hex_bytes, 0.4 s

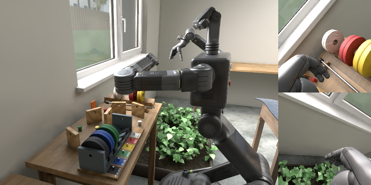R 307 230 1527, 0 100 0, -63 0 78, 96, tips 15 -12 123, 21 106 124, 4 106 125, -13 107 122, -28 104 102. L -16 366 1137, -5 100 -1, 80 3 -59, 35, tips 15 -22 124, 24 -71 125, 6 -72 125, -10 -40 66, -21 -39 60. Base. Camera 534, 0 33 94, 100 -1 0

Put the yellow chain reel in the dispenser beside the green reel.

800800800800800800000800800800800800800800800800800800800800800800C3B6997FB7DA7D64F8A28800800800800800800800800800800800800800800800800800800
